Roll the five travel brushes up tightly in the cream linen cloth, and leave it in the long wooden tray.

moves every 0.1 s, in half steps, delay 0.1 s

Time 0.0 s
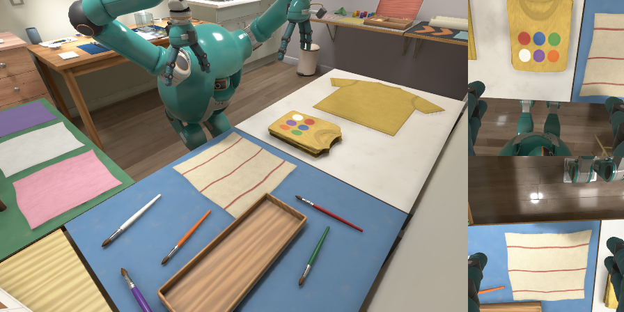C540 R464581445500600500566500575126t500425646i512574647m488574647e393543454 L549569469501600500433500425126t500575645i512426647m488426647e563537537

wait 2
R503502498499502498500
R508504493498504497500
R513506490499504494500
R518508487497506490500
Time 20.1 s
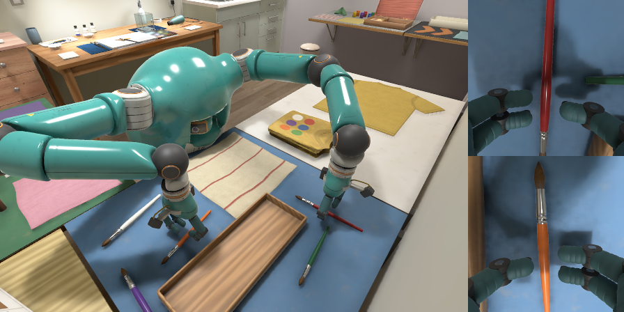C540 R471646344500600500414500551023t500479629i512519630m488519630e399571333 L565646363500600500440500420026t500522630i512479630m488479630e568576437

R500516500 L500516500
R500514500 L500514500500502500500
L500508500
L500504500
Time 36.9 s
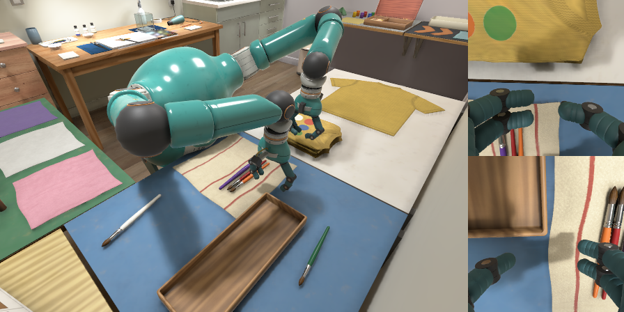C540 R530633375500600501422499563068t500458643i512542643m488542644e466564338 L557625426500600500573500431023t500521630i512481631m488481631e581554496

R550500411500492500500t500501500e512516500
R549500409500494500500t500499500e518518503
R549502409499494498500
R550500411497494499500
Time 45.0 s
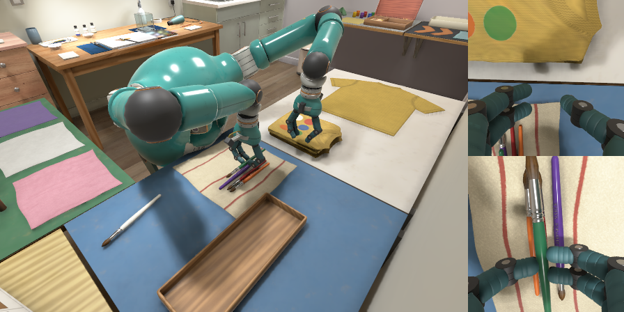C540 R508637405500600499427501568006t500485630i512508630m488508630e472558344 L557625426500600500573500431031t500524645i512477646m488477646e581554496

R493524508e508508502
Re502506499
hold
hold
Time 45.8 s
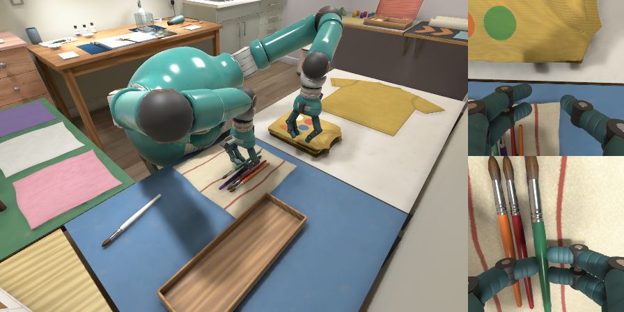C540 R507644407500600501427499568006t500485630i512508630m488508630e474562344 L557625426500600500573500431031t500524645i512477646m488477646e581554496

R502510499t500501500i500499500m500499500
R500504500t500499500i500501500m500501500
Rt500498500i500502500m500502500
R500496500t500497500i500504500m500504500
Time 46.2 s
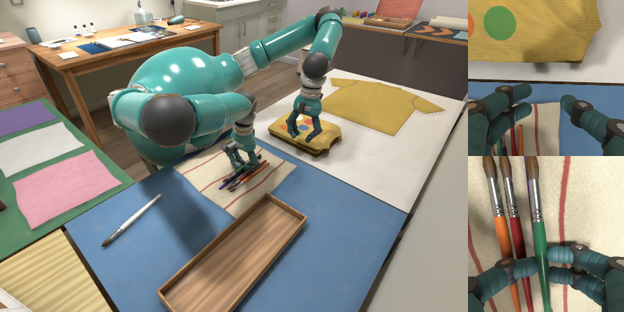C540 R507645407500600501427500568008t500484630i512509631m488509631e474562344 L557625426500600500573500431031t500524645i512477646m488477646e581554496

R499478498t500495500i500505500m500505500
R498456492t500494500i500509500m500509500
R489442469t500498500
R480442445t500500499
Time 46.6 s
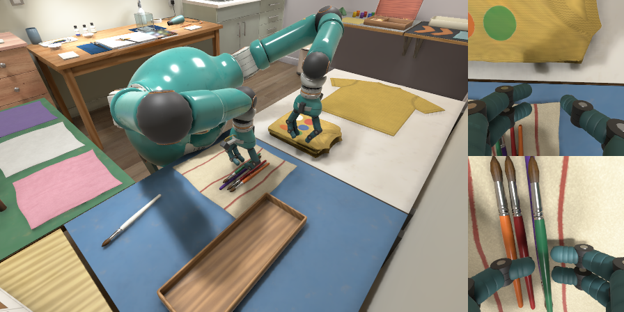C540 R507639406500600500427500568020t500479630i512515631m488515631e469559342 L557625426500600500573500431031t500524645i512477646m488477646e581554496

R471456422
R466472406e395496459
R463484401498500501500
R464488403
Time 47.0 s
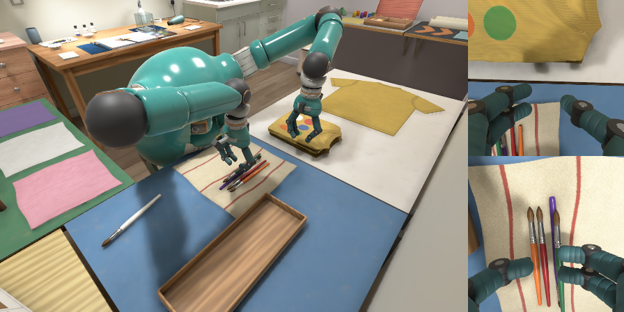C540 R501631388500600501427500568023t500479629i512519631m488519631e447558334 L557625426500600500573500431031t500524645i512477646m488477646e581553496

R463490401
R465490400
R467488403
R469490411
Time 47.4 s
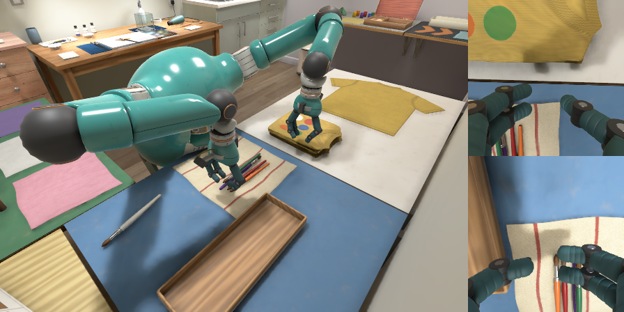C540 R493628367500600501427500568023t500479629i512519631m488519631e427562330 L557625426500600500573500431031t500524645i512477646m488477646e581553496

R475492429
R481494451
R490496476
hold
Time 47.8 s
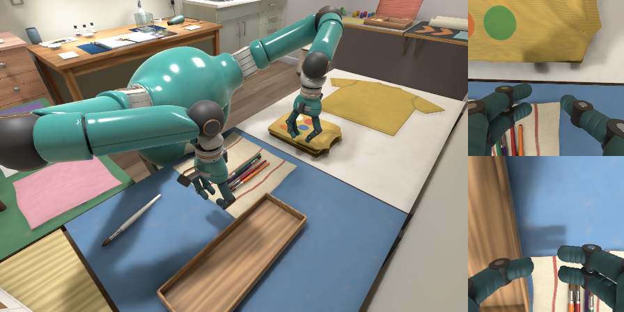C540 R488627354500600501427499568023t500479629i512519631m488519631e417564330 L557625426500600500573500431031t500524645i512477646m488477646e581553496

R502500499
hold
hold
hold
B496500500
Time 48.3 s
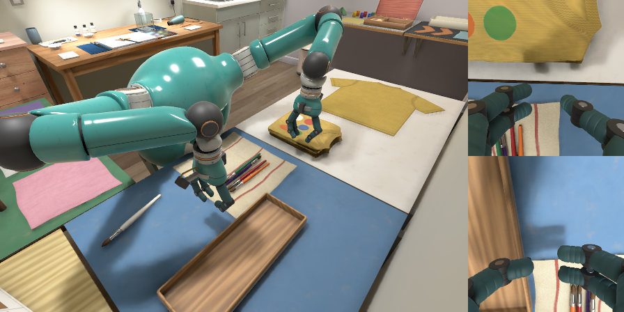C540 R488627353500600500427500568023t500479629i512519631m488519631e418564330 L557625426500600500573500431031t500524645i512477646m488477646e581553496

B486500499
B472499499
B458499498
B447499498
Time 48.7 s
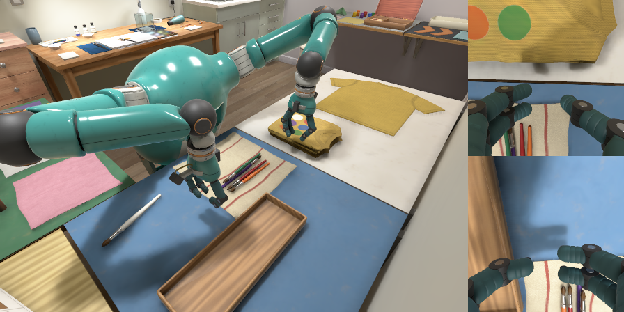C540 R481627360499600500427499569023t500479629i512519631m488519631e409564337 L549626433500600500572500431031t500524645i512477646m488477646e573553503

B441499497
B441499497
B445499497
B452499498
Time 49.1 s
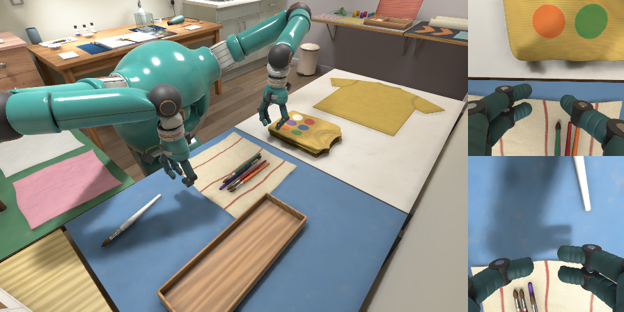C540 R460627377500600500428500569023t500479629i512519631m488519631e390564354 L530625449500600500572500430031t500524645i512477646m488477646e555553518

B464499498
B479500499
hold
hold
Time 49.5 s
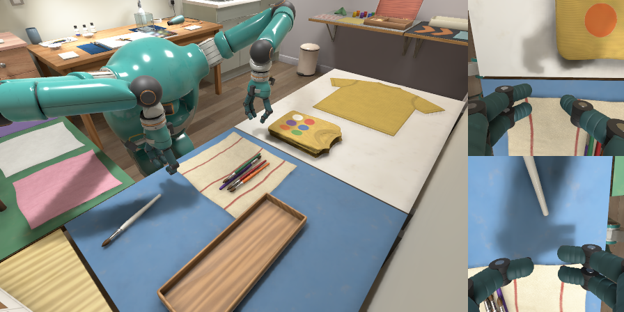C540 R452626384500600500428500569023t500479629i512519631m488519631e381564361 L521625456500600500572500430031t500524645i512477646m488477646e547553525

hold
hold
hold
hold
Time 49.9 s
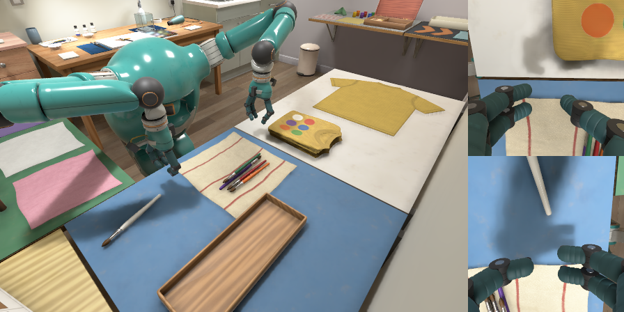C540 R453627384500600500428500569023t500479629i512519631m488519631e382564361 L522625455500600500572500430031t500524645i512477646m488477646e547553525

hold
R488504484500496500500t500498500i500502500m500502500
R473508465500492500500
R459512445500488500500m500502500
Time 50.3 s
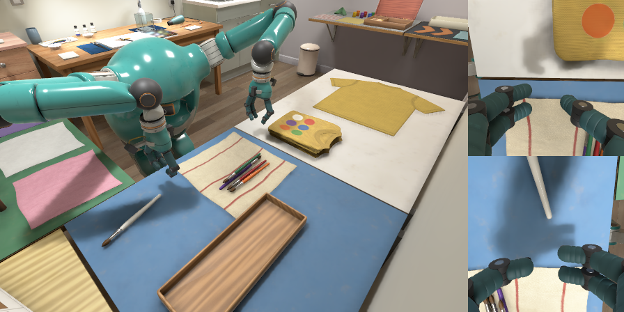C540 R450627380500600500426500567025t500478629i512520631m488520631e378565361 L522625455500600500572500430031t500524645i512477646m488477646e547553525

R449516432500484500500
R442520425500480500500
R442524425498480501500
R448532431498482501500
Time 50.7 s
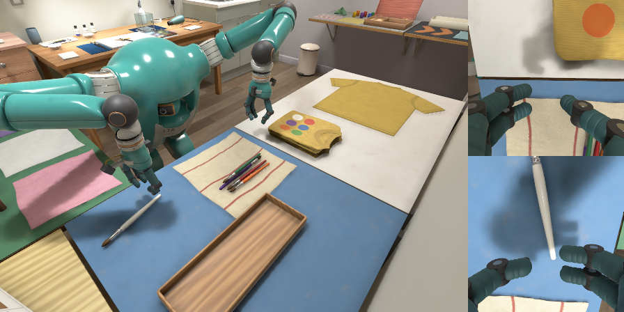C540 R439632365500600501418499557027t500478629i512521631m488521631e364569365 L522625455500600500572500430031t500524645i512477646m488477646e547553525

R457542442497484499500
R473544465500488500500
R488540484500494500500
R497524495
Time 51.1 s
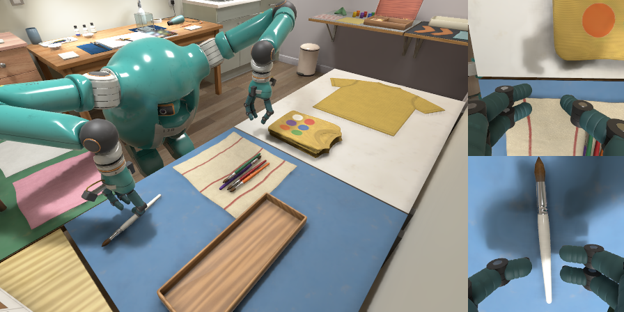C540 R433640356500600501413500550027t500478629i512521631m488521631e359571366 L522625455500600500572500430031t500524645i512477646m488477646e547553525

R500508500498498501500
hold
R501500502500500500500
R501502502
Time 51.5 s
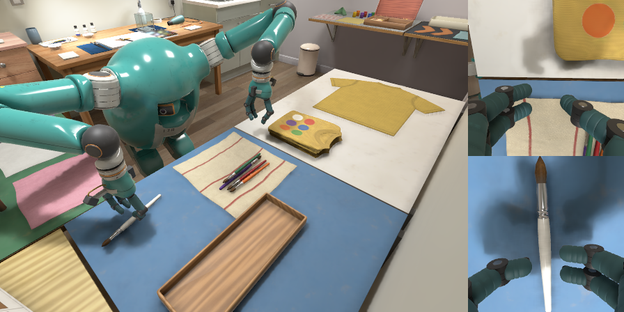C540 R433641356500600500413500549027t500478629i512521631m488521631e359571366 L522625455500600500572500430031t500524645i512477646m488477646e547553525

R504520507
R509536511
R508538509500498500500
R503530505t500505500i500495499m500495499
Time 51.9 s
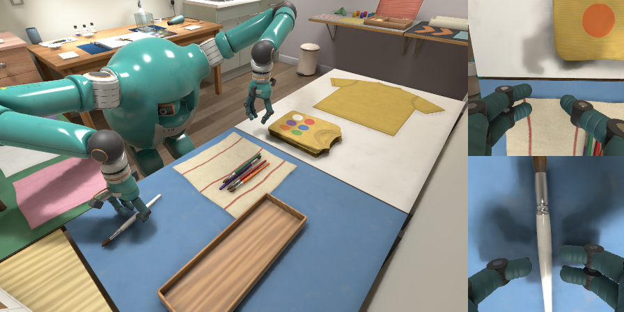C540 R434647358500600500413500549027t500478629i512521631m488521631e361572365 L522625455500600500572500430031t500524645i512477646m488477646e547553525

R501518502t500506500i500494499
R500508500m500495500
Rt500504500i500495500m500495500
Ri500496500
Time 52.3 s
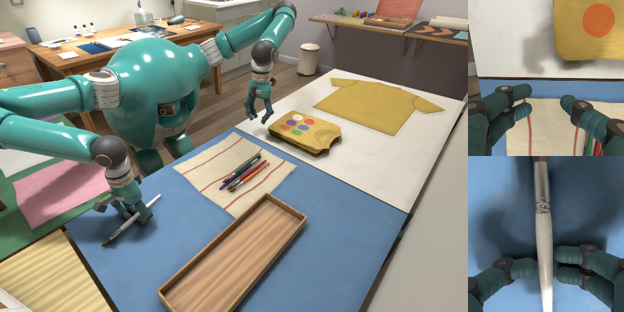C540 R434649358500600500412500548015t500483629i512515630m488516630e362573365 L522625455500600500572500430031t500524645i512477646m488477646e547553525

Rt500502500i500496500m500496500
Rt500503500i500496500m500496500
Rt500498500i500501500m500496500
Rt500500499i500499500m500499500
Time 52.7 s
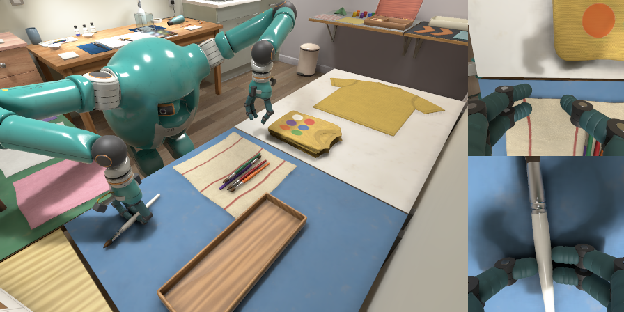C540 R434649358500600500412500548011t500484629i512513630m488513630e362573365 L522625455500600500572500430031t500524645i512477646m488477646e547553525

Rt500502498i500498499m500499499
Rt500504498
R500496500i500497499m500499499
R500486500t500504499
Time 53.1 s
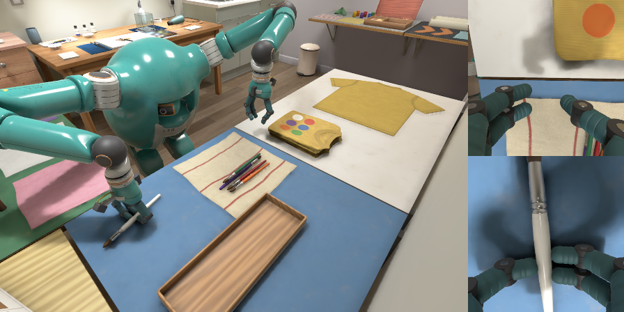C540 R434649358500600500412500548011t500485628i512512630m488512630e362573365 L522625455500600500572500430031t500524645i512477646m488477646e547553525

R500468500m500498499
R505452504
R524442518500502500500i500497499
R547440533500504500500e537482488
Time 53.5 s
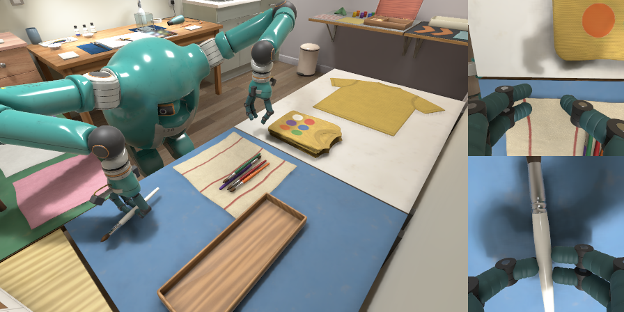C540 R436640360500600500413500549010t500485629i512512630m488513630e362571365 L522625455500600500572500430031t500524645i512477646m488477646e547553525

R566458550500506500500e561480481
R578480559500508500500e579484477
R582494561501510502500
R584498562500510500500
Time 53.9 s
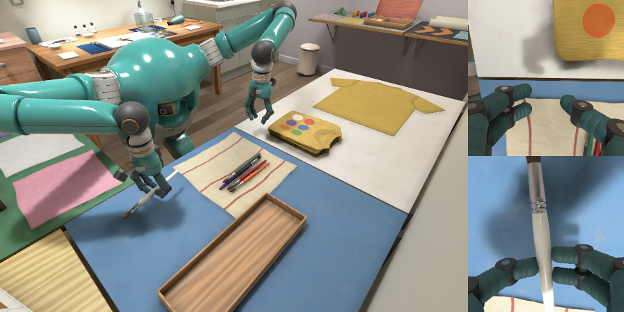C540 R451634371499600500416500554010t500485629i512512630m488513630e378568361 L522625455500600500572500430031t500524645i512477646m488477646e547554525

R584500565502510499500
R583500563502508499500
R583500560502508499500e601488504
R584500562500510500500
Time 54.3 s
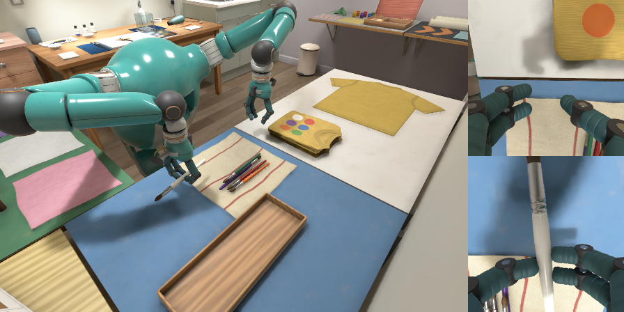C540 R469634385499600500419499559010t500485629i512512630m488513630e400566359 L522625455500600500572500430031t500524645i512477646m488477646e547554525

R583500563499510498500
R583500563501508497500
R584500562502508499500
R583502563500508500500e595494537
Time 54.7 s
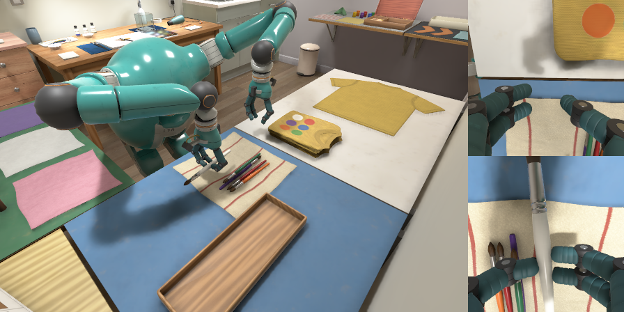C540 R487634399500600500424499565010t500485629i512512630m488513630e421566364 L522625455500600500572500430031t500524645i512477646m488477646e547554525

R578508559499508498500
R571518554499508498500
R548530535
R523534516
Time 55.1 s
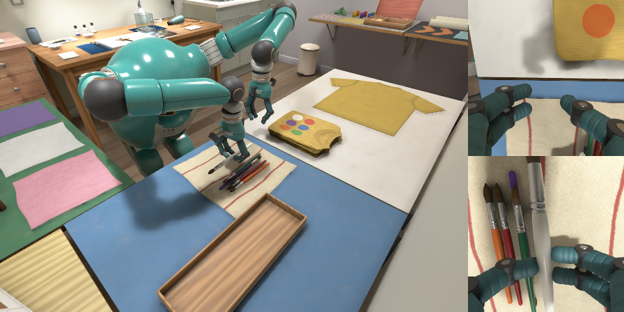C540 R501638410499600499427500568010t500485629i512512630m488513630e438567372 L522625455500600500572500430031t500524645i512477646m488477646e547553525

R507522505502500499500
R501508502
hold
hold
R501510502 L508504482
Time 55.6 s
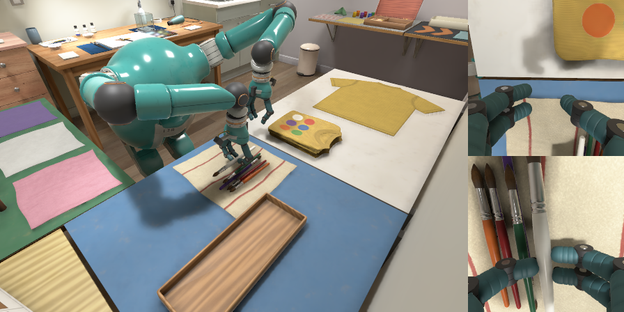C540 R502641410500600500427500568010t500485629i512512630m488513630e439569372 L522625455500600500572500430031t500524645i512477646m488477646e547553525

R505520504 L516506460
R505522504 L526510437
R503516501t500502499m500498500 L534514423500498500500
R500510500t500501500i500499499m500499500 L536516414
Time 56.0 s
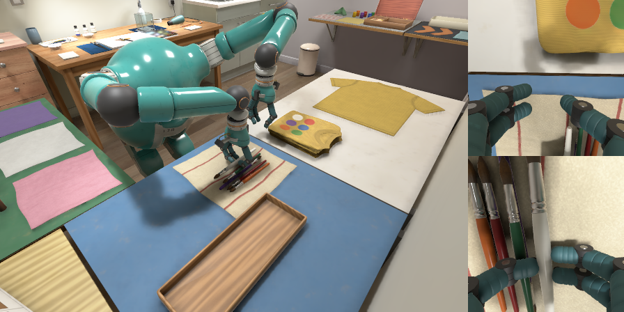C540 R503644411500600500427500568010t500486628i512512630m488513630e440571373 L526627445500600500572500430031t500524645i512477646m488477646e548555514

R500510500t500498501i500501500m500501500 L537516409e491510420
Rt500497501i500502500m500502499 L539516408e486510420
R499506498t500495501i500503499m500503499 L539516408499498498500
R501484497t500494502i500504499m500504499 L538516413
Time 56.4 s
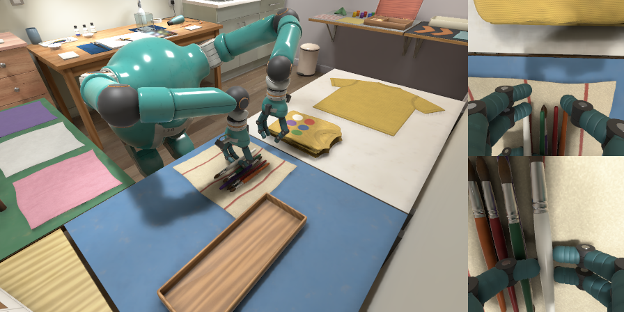C540 R503644411501600500427501569012t500485627i512514631m488515630e440571373 L534630426499600501572501431031t500524645i512477646m488477646e545558496

R500460488t500492503i500505500m500505500 L533514421
R501446458t500495502m500504501 L527510438
R502448425t500498501 L517506458
R506468399 L509502476
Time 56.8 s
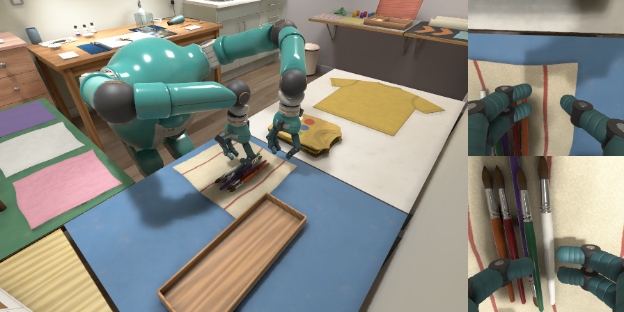C540 R503636405500600500427500568024t500478630i512519630m488519630e436567371 L541633411500600501573501432031t500524645i512477646m488477646e542563484

R507490389
R505502389
R504502396
R505502416e493504495 L500500500
